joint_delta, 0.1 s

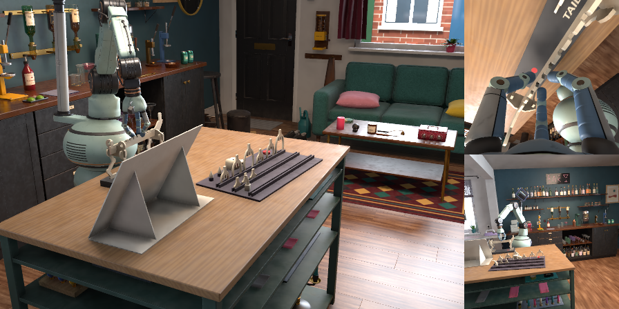R joints 127 30 104 9 51 136, -292 -400 169, 4 -3 -100, -1 100 -3, 25, tips 0 -20 146, 17 10 147, -18 11 147. Torso joints 307. Base. Camera -1714 -1543 683, 84 43 -32, 46 -89 0

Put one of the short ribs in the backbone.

R497488487503514504500t500500500i500500500m500500500 B500500500
